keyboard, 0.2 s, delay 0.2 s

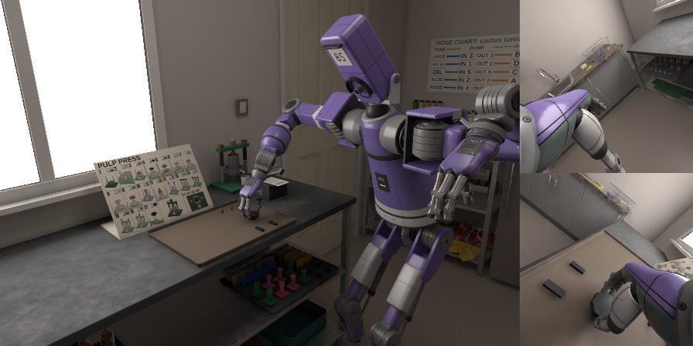R -49 579 1369, 0 100 0, -68 0 -73, 43, tips 15 17 124, 25 75 125, 7 75 125, -10 40 61. L 370 289 686, 0 100 0, 84 0 55, 96, tips 15 12 123, 21 -106 124, 4 -106 125, -13 -107 122. Base. Camera 611, -1 29 96, 100 3 0

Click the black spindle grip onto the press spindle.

R> r13 x15
